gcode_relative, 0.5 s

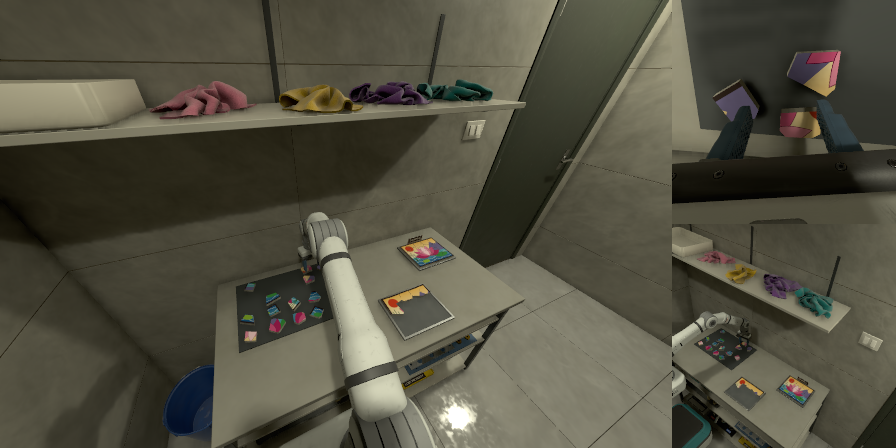R 763 -83 62, -1 0 -100, -18 98 0, 61. Base. Camera 6 116 824, 76 -32 -56, -39 -92 0

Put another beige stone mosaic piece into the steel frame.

G91 G1 X26.3 Y20.0 Z-0.8
